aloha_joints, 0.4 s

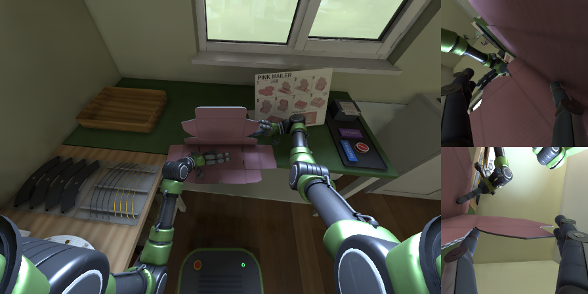R joints 14 45 40 70 -105 -127, 634 -148 132, -34 89 31, -31 -42 85, 126, tips 0 -70 147, 12 74 147, -12 74 146. L joints -9 -5 117 17 -58 -85, 552 4 59, 44 -88 -20, 64 46 -62, 126, tips 0 71 147, 12 -74 147, -12 -74 147. Torso joints 448. Base. Head 0 52. Camera 104 -1 687, 61 0 -79, 0 -100 0
[-0.159, -0.092, 2.050, 0.303, -1.015, -1.483, 1.00, 0.000, 0.071, 0.147, 0.012, -0.074, 0.147, -0.012, -0.074, 0.147, 0.247, 0.780, 0.705, 1.214, -1.836, -2.214, 1.00, 0.000, -0.070, 0.147, 0.012, 0.074, 0.147, -0.012, 0.074, 0.146, 0.448, 0.000, 0.000, 0.000, 0.001, 0.909]

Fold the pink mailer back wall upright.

[-0.152, -0.087, 2.026, 0.314, -1.032, -1.481, 1.00, 0.000, 0.099, 0.131, 0.012, -0.074, 0.147, -0.012, -0.074, 0.147, 0.237, 0.843, 0.641, 1.151, -1.743, -2.329, 1.00, 0.000, -0.073, 0.146, 0.012, 0.074, 0.147, -0.012, 0.074, 0.147, 0.447, 0.000, 0.000, 0.000, 0.001, 0.909]
